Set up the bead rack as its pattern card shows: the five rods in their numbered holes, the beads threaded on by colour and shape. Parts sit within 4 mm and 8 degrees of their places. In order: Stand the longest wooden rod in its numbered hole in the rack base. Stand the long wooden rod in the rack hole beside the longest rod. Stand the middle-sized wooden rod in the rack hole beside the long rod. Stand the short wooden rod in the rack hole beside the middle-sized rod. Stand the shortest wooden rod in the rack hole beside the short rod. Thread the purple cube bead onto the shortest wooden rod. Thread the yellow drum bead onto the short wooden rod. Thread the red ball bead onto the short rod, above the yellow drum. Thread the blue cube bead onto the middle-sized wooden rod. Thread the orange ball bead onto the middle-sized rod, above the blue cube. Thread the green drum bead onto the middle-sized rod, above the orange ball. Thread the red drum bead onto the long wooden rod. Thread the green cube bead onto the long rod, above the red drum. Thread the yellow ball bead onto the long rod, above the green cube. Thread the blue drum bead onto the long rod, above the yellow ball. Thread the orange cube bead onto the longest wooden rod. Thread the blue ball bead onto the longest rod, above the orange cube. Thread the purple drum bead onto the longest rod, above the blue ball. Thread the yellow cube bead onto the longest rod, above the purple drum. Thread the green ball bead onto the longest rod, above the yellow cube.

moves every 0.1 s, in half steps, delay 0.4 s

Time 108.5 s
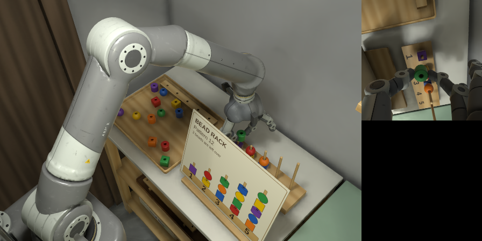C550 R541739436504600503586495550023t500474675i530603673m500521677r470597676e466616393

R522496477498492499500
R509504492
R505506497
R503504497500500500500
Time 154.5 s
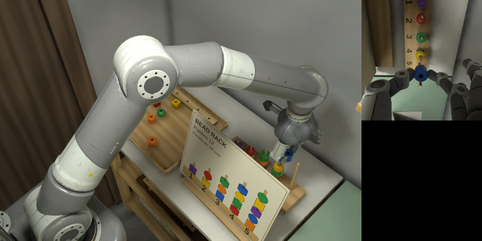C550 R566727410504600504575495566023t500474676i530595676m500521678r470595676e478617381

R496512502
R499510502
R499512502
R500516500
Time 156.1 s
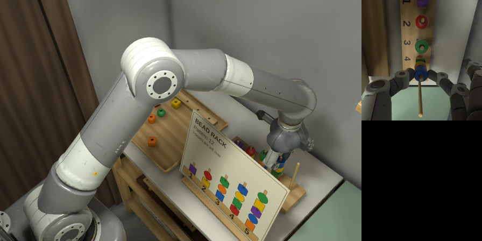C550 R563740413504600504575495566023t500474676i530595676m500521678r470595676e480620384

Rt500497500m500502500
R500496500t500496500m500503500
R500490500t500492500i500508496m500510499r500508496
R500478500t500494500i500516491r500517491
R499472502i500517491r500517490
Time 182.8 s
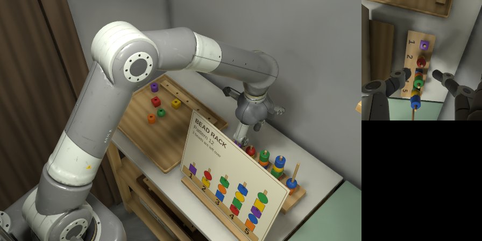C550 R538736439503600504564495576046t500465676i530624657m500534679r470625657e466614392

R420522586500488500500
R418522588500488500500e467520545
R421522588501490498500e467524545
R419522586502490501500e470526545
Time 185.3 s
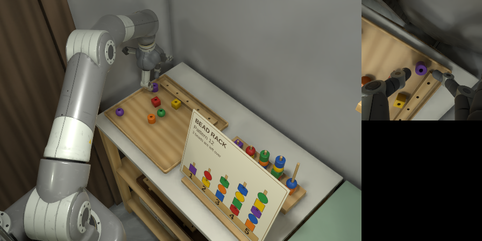C550 R460761524502600505533495594046t500465676i530624657m500534679r470625657e438649434

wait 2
R502516501t500505500m500495500
R502530501m500494500
R502532501t500506500m500494500
R500522500500498500500t500506500m500494500
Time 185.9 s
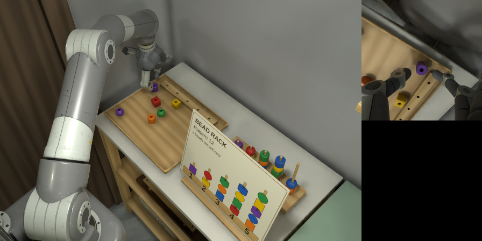C550 R460761523502600505533495594046t500465676i530624657m500534679r470625657e438648434

R500512500t500506500m500494500
R500506500t500505500m500494500
Rt500505500m500494500
Rt500502499m500496498
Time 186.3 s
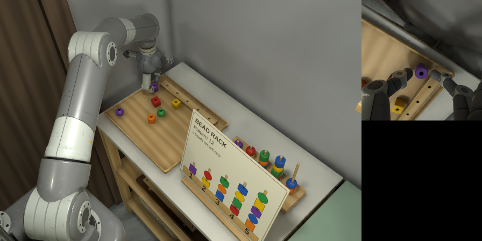C550 R460767524502600505533495594035t500470676i530624657m500528679r470625657e438652436

R500496500t500505498i500497502m500491496r500498502
R500492500t500508497i500493506m500486495r500494505
R500480500t500510497i500493506m500485495r500492507
R503470497t500510497i500492506r500492506
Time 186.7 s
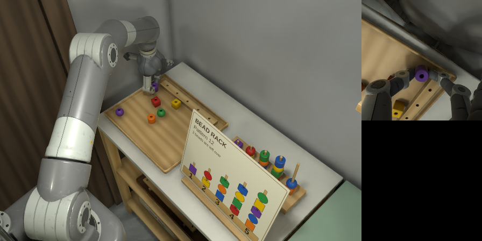C550 R460768524502600505532495595026t500474676i530624657m500523679r470625657e438652436

R514468486500502500500i500492506r500492506
R529470469500504500500i500492506r500492506
R548468449500506500500i500492505r500492505
R564464431500508500500i500492505r500492505
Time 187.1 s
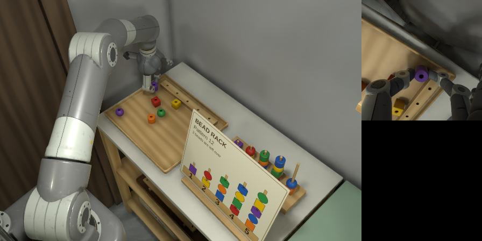C550 R460765524502600505532495595024t500475676i530618663m500522678r470619662e438650435

R575464420499510502500i500493504r500494504
R579466415499512502500i500493504r500493504
R579466412497510500500
R579466412498510499500i500495502r500497501
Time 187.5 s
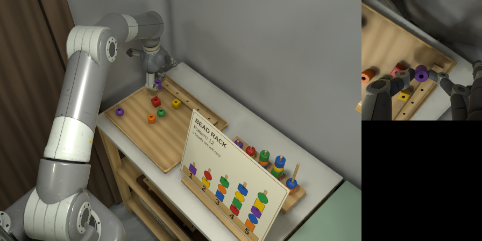C550 R468758515502600505535494593023t500475676i530608670m500522678r470608670e442639428

R582468412498510499500r500498501
R585470412499512502500i500497501r500497501
R582470412499512502500i500497501r500496502
R582468412497510500500
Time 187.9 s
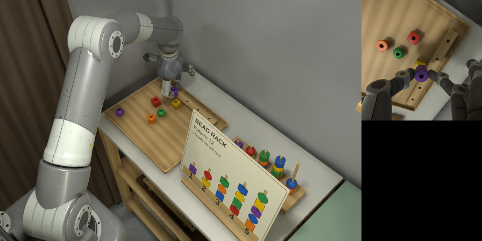C550 R486750496502600505543494590023t500475676i530600674m500522678r470601674e449626416

R581468414497510500500i500498501r500497501
R582470412499512502500
R583470410500512500500
R582468412498510499500e517484464
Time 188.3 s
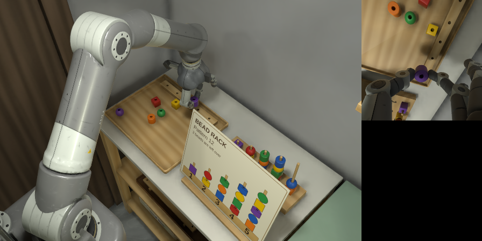C550 R504743477503600505550494586023t500475676i530596676m500522678r470597675e455618405

R581468414498510499500
R579470415499510502500
R582470412499510502500
R583470410498512499500
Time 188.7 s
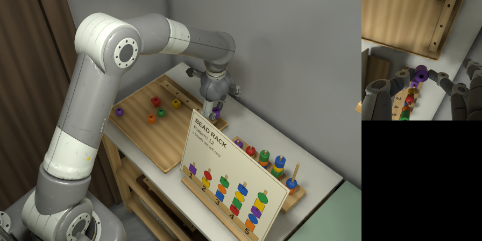C550 R522737457503600505557494582023t500475676i530595676m500522678r470595676e460614395

R581470414498512499500
R580470414500510500500
R583472410500510500500
R580472411500512500500
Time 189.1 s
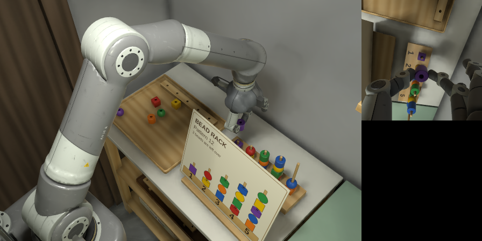C550 R540730438503600504563495577023t500475676i530595676m500522678r470595676e466612388

R579474412500512500500
R578478417498510499500
R561488434498508499500
R539494457
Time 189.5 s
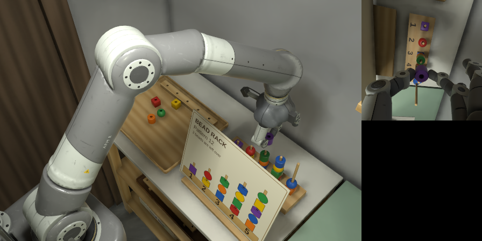C550 R558723418503600504570495572023t500475676i530595676m500522678r470595676e473614381

R521500478500502500500
R512502489500502500500
R505504494
R503502497
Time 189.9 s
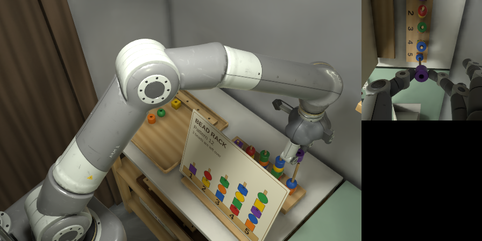C550 R573719402504600503575495566023t500475676i530595676m500522678r470595676e481617377

hold
hold
hold
hold
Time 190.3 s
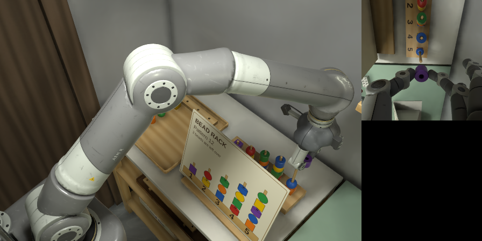C550 R575720399503600503575495566023t500475676i530595676m500522678r470595676e482618376

hold
R499500502
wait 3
R492504509
R483510517
